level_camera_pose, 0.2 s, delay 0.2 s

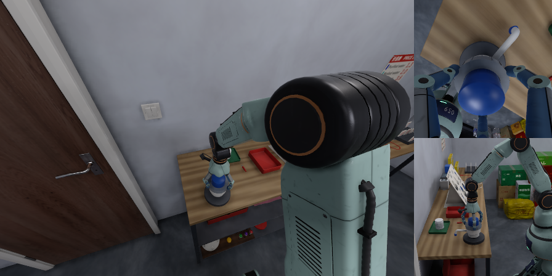R 53 569 388, 0 100 -1, 90 0 43, 89, tips 0 -53 146, 43 26 146, -48 27 146. Base. Camera 677, 0 62 78, 100 0 0
R513642347500600499590500543089t500500500i500500500m500500500 B500500500

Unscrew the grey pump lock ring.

R513642347500600499528501596075t500534492i459474483m546476484
